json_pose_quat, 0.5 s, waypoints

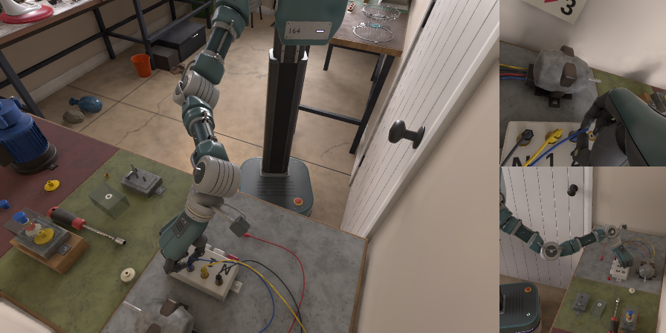R 715 -283 57, 5 4 -100, 60 -80 0, 0, tips 17 38 106, 19 56 107, 6 44 68, -10 40 60, -21 40 55. Base. Camera 970 -160 655, -67 1 -74, 0 100 2
{"arm": {"position": [0.715, -0.283, 0.057], "rotation": [0.010, -0.949, -0.313, -0.029], "gripper": 0.000, "thumb": [0.017, 0.038, 0.106], "index": [0.019, 0.056, 0.107], "middle": [0.006, 0.044, 0.068], "ring": [-0.010, 0.040, 0.060], "little": [-0.021, 0.040, 0.055]}, "base": [0.000, 0.000, 0.000]}

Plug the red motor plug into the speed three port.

{"arm": {"position": [0.665, -0.293, 0.077], "rotation": [-0.029, -0.927, -0.373, 0.040], "gripper": 0.014, "thumb": [0.017, 0.026, 0.106], "index": [0.017, 0.067, 0.108], "middle": [0.007, 0.044, 0.074], "ring": [-0.010, 0.040, 0.066], "little": [-0.021, 0.040, 0.058]}, "base": [0.000, 0.000, -0.001]}
